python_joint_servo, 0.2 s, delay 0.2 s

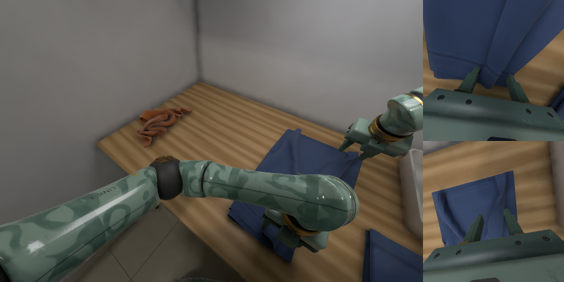R joints 107 68 -100 105 -134 92 -136, 546 -397 881, 26 -14 -95, -51 -86 -1, 45. L joints 71 -16 -83 95 110 -135 124, 306 -151 813, -1 -1 -100, -51 -86 1, 60. Torso joints 227. Base. Head 7 47. Camera 194 9 1259, 67 8 -74, 12 -99 0
right.servo_j([1.874, 1.180, -1.741, 1.841, -2.337, 1.611, -2.380])
right.gripper.move(0.045)
left.servo_j([1.244, -0.275, -1.451, 1.658, 1.919, -2.351, 2.167])
left.gripper.move(0.060)
torso.move(0.227)
base.move(0.000, 0.000, 0.000)
head.move(0.120, 0.828)

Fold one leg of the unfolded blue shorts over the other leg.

right.servo_j([1.882, 1.121, -1.724, 1.896, -2.253, 1.721, -2.342])
right.gripper.move(0.040)
